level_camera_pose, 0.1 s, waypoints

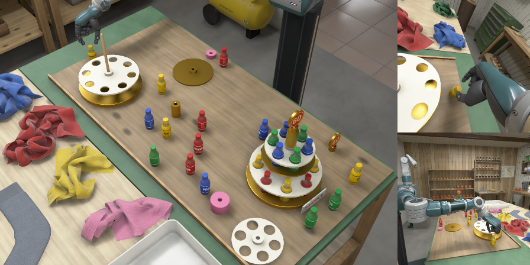R -409 1081 1450, 2 98 -17, -99 0 -13, 18, tips 15 24 124, 15 70 126, 6 43 74, -10 40 66, -22 39 59. Base. Camera 1193, 0 74 67, 100 0 0
R398770612502598483401500487018t500500500i500500500m500500500r500500500l500500500 B500500500

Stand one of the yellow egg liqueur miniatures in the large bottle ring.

R398773612502598483401500487011t500505500i500494500m500500499r501500499
